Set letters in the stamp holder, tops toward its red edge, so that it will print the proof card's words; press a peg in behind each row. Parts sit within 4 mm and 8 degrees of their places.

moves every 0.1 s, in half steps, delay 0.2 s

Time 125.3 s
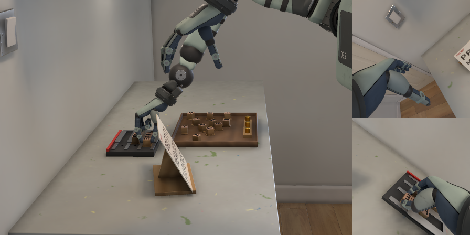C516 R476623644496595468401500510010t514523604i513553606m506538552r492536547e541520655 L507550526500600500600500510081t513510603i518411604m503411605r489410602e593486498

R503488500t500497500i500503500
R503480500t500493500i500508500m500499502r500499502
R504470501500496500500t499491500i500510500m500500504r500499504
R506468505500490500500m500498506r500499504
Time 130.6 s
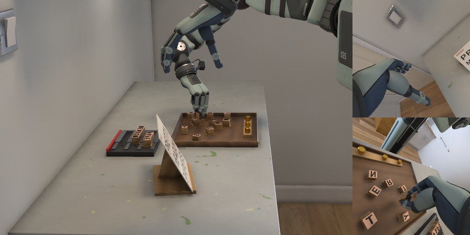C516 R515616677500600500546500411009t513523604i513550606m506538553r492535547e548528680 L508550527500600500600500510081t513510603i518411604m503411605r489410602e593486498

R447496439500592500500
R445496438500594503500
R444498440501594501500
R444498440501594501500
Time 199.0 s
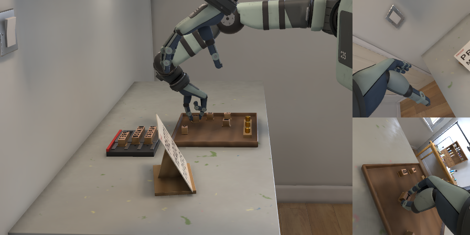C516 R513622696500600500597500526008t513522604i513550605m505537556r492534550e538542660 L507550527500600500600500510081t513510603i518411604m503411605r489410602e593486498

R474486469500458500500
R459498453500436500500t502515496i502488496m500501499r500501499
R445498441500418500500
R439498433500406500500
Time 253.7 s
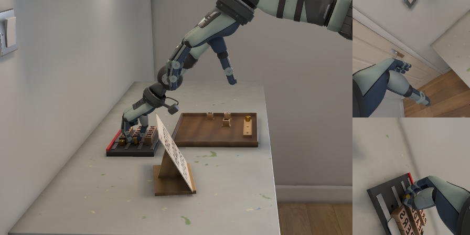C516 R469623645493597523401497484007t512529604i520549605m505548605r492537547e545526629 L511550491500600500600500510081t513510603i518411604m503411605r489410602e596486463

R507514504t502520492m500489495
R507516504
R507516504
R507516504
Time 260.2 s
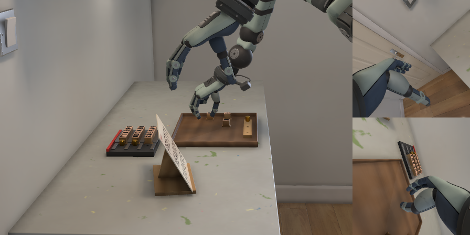C516 R523615676495597525401499484030t512518605i520561606m505561605r492534555e569505653 L511550492500600500600500510081t513510603i518411604m503411605r489410602e596486463

R601508558
R576508544501500499500
R548506527
R525502511
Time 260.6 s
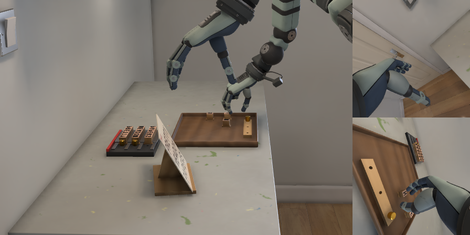C516 R547617690495596526401499484030t512518605i520561606m505561605r492534555e580507663 L511549492500600500600500510081t513510603i518411604m503411605r489410602e596486463

R513500503
R507498501
hold
R503498500
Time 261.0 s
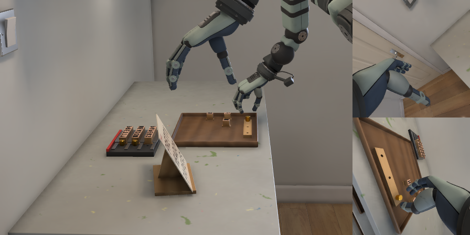C516 R554618693496596527401500484030t512518605i520561606m505561605r492534555e582509666 L511550492500600500600500510081t513510603i518411604m503411605r489410602e596486463

hold
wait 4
R501498496
hold
hold
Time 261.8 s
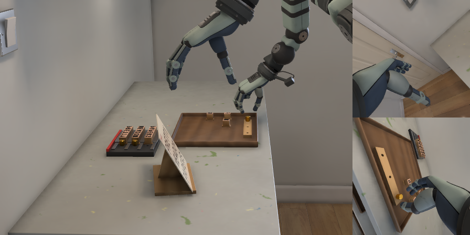C516 R555618694496596527401500484030t512518605i520561606m505561605r492534555e582509666 L511550492500600500600500510081t513510603i518411604m503411605r489410602e596486463

R501500499t500502500i500499500
R500506497t500506500i500495500m500496500
R500514497t500506500i500494500m500495500
R500520500t500506500i500494500m500495500
R501522499t500505500i500494500m500495500
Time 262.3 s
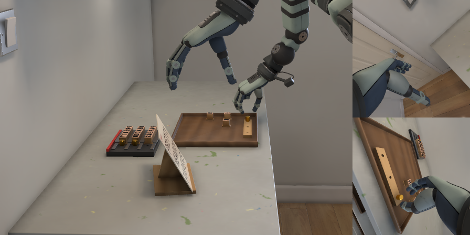C516 R554619693496596527401500484027t512520605i520559606m505560605r492534555e582510666 L511550492500600500600500510081t513510603i518411604m503411605r489410602e596486463

R503518497t500505500i500494500m500495500
R501512499t500505500i500494500m500495500
R501506499t501500500i500494500m500495500
Rt500499500i500494500m500495500
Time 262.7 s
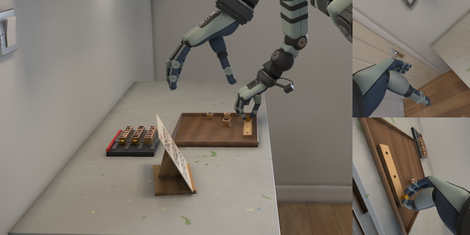C516 R554624693496596527401500484012t512527605i520551606m505553605r492534555e583514669 L511550492500600500600500510081t513510603i518411604m503411605r489410602e596486463

Rt500504499i499498499m500499499
Rt501511497i499497498m500498498
Rt502517495i498496498m500497498r500500498
Rt502513496
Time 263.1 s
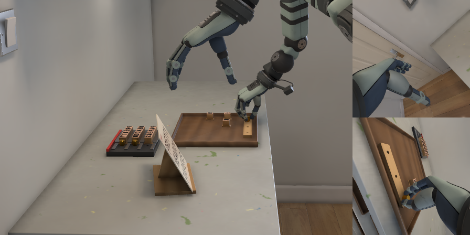C516 R554624693496596527401500484010t512526605i521546606m505549606r492534555e583514669 L511550492500600500600500510081t513510603i518411604m503411605r489410602e596486463

Ri499495498r500500497
Rt501510497i499494498m500495498
Rr500500498
hold
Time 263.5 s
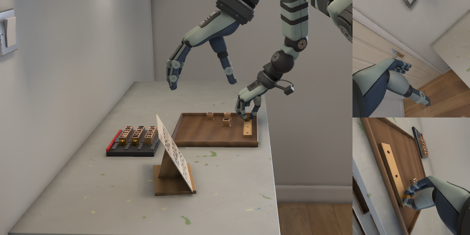C516 R554624693496596527401500484008t512529604i520548606m505551605r492534553e583514669 L511549492500600500600500510081t513510603i518411604m503411605r489410602e596486463

Rr500500498
R501494499
R501490499
R501484499r500500498
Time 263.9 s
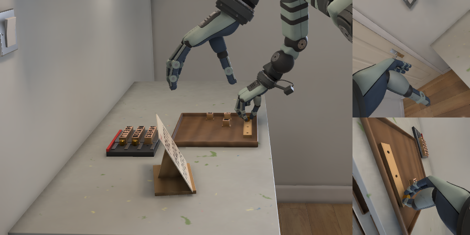C516 R554624693496596527401500484008t512529605i520547606m506551605r492534551e583514669 L511550492500600500600500510081t513510603i518411604m503411605r489410602e596486463

R501476499
R501472499
R503470497
R500466494r500501499
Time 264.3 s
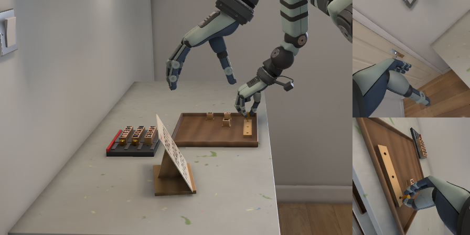C516 R554620693496596527401500484008t512529605i520547606m506551605r492534548e582511667 L511550492500600500600500510081t513510603i518411604m503411605r489410602e596486463

R493464493e499470480
R473476479
R452490463
R426496445r500501499
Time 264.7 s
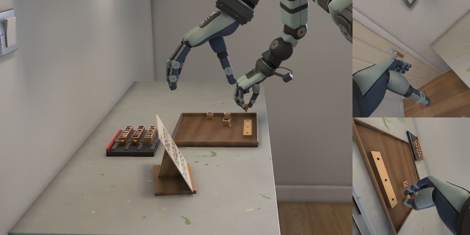C516 R551614691496596527401500484008t512529605i520547606m506551605r492535548e581505663 L511550492500600500600500510081t513510603i518411604m503411605r489410602e596486463

R408498432
R399498427
R398498425
R396496424500500500500
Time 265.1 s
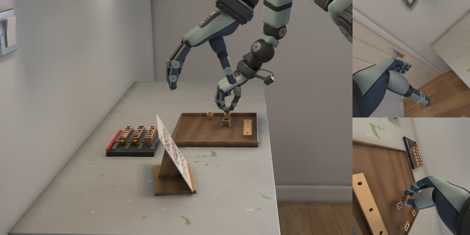C516 R535614680496596527401500484008t512529605i520547606m506551605r492536547e574503657 L511550492500600500600500510081t513510603i518411604m503411605r489410602e596486463

R398496425
R399498424t502512496m499494497r500501500
R399498424t501511497
R398500425500500500500
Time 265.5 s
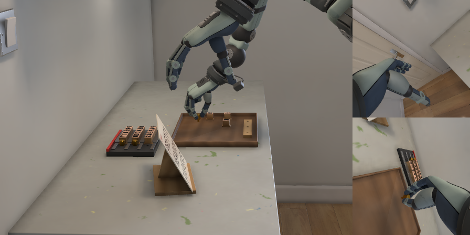C516 R509614663496596527401500484008t512529605i520547606m505551605r492536547e560504640 L511550492500600500600500510081t513510603i518411604m503411605r489410602e596486463

R399502427t501510497m500495498
R407504433t501512496
R419506441t501513495i499494497m500494497
R445504459
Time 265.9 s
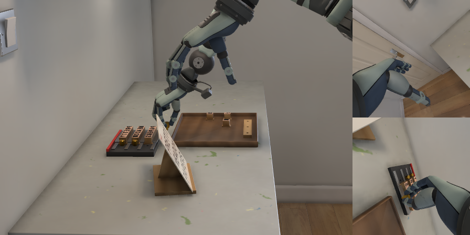C516 R489614649496596527401500484007t512529605i520547606m505550605r492536547e552507630 L511550491500600500600500510081t513510603i518411604m503411605r489410602e596486463

R470502476
R487500488499500501500t501512496i498494498
R496500496
hold
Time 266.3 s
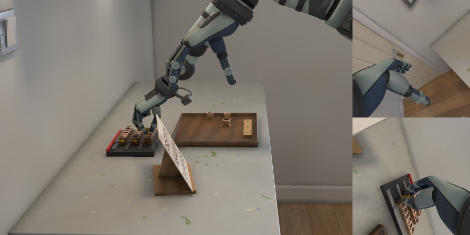C516 R478615641496596527401500484007t512530604i521547605m505551605r492537547e547514623 L511550491500600500600500510081t513510603i518411604m503411605r489410602e596486463

R500498500
Rt501510497i499495498m500494498
Rt501509497
hold
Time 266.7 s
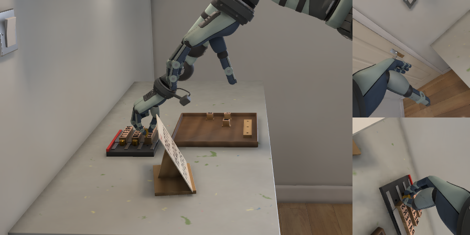C516 R477615641496596527401500484007t512529604i520547605m505551605r492537547e547514623 L511550491500600500600500510081t513510603i518411604m503411605r489410602e596486463

Ri499496499
hold
hold
R501498501
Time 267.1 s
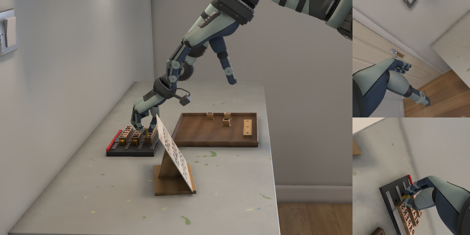C516 R477615641496596527401500484007t512529604i520547605m505551605r492537547e547514623 L511550491500600500600500510081t513510603i518411604m503411605r489410602e596486463

R503498503
hold
hold
hold
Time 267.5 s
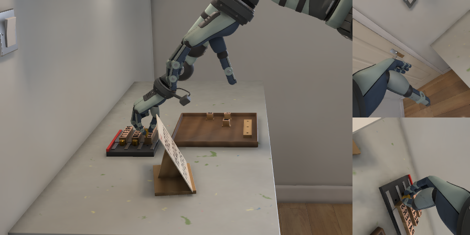C516 R477616641496596527401500484007t512529604i520547605m505551605r492537547e547514623 L511550491500600500600500510081t513510603i518411604m503411605r489410602e596486463

R503506503492500503500
R504514504485500505500
R504520504487498502500
R503522503
R501518501
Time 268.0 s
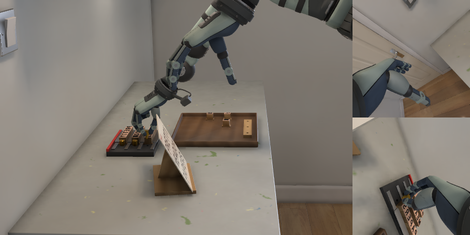C516 R477618642494598520401497484007t512529604i520547605m505551605r492537547e547516627 L511550491500600500600500510081t513510603i518411604m503411605r489410602e596486463

R502512504
R502506507
R503502508
R503502505
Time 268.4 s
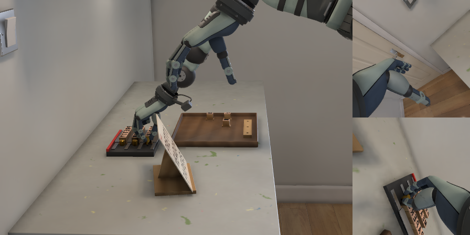C516 R477621643494598519401497484007t512529604i520547605m505551605r492537547e546519628 L511550491500600500600500510081t513510603i518411604m503411605r489410602e596486463

R503504503
hold
hold
hold
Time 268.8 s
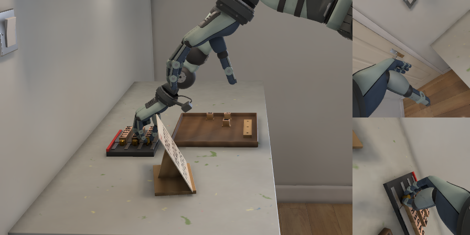C516 R478622644494598519401497484007t512529604i520547605m505551605r492537547e546520629 L511550492500600500600500510081t513510603i518411604m503411605r489410602e596486463

hold
R503500500
hold
hold
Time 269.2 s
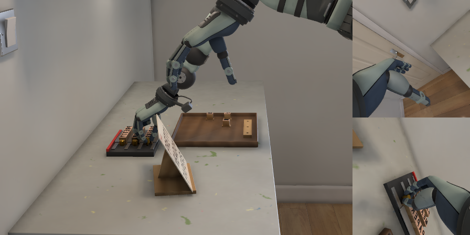C516 R478622644494598519401497484007t512529604i520547605m505551605r492537547e546520629 L511550491500600500600500510081t513510603i518411604m503411605r489410602e596486463

R503502500
R504506501
R504506501
R504506501t501512497i499495498m500493497
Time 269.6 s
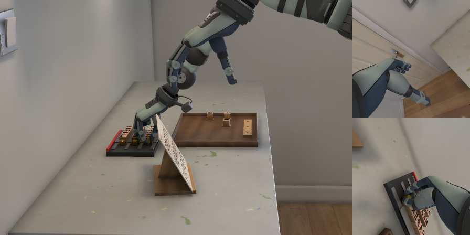C516 R478623644494598519401497484007t512529604i520547605m505551605r492537547e546520629 L511550491500600500600500510081t513510603i518411604m503411605r489410602e596486463

Rt501513496i498494498
R503506503t502514496
hold
Rt502514495
